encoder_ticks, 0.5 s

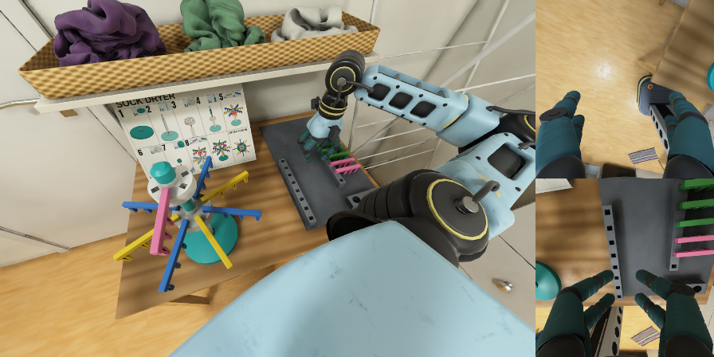R joints 105 105 -95 132 -83 97 -38, 315 -381 189, 2 7 -100, -42 -91 -7, 28, tips 18 -22 131, 19 22 131, -19 22 131, -19 -22 131. L joints 23 101 -11 123 -74 95 -60, 353 378 237, 0 0 -100, 0 -100 0, 112, tips 19 66 131, 19 -66 131, -19 -66 131, -19 66 131. Torso joints 631. Base. Head -38 54. Camera 109 -45 572, 46 -36 -81, -62 -79 0
3238,3239,971,3544,1100,3147,1621,28,18,-22,131,19,22,131,-19,22,131,-19,-22,131,2310,3199,1924,3443,1201,3126,1366,112,19,66,131,19,-66,131,-19,-66,131,-19,66,131,631,0,0,2048,1616,2663

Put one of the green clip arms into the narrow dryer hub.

3171,3275,884,3293,1020,3026,1993,28,18,-22,131,19,22,131,-19,22,131,-19,-22,131,2309,3199,1922,3444,1199,3125,1367,112,19,66,131,19,-66,131,-19,-66,131,-19,66,131,632,0,0,2048,1617,2663
